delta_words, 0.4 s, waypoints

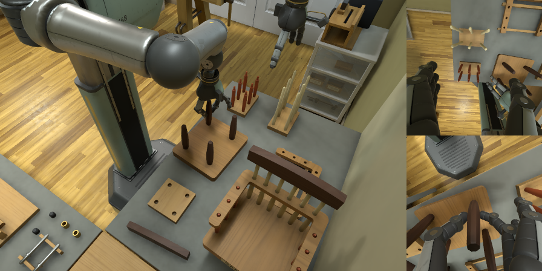R 19 724 674, 0 100 0, 80 0 60, 17, tips 0 -19 144, 23 78 145, 0 16 146, -23 79 144. L 249 507 729, 0 100 0, -54 0 -84, 126, tips 0 76 145, 23 -74 147, 0 -74 147, -23 -74 147. Base. Camera 823, 0 79 61, 100 0 0

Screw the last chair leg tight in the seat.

R down 1 near 1 cw 30 close 13t500502499i500500500m500496499r500500500 L right 0 B500500500
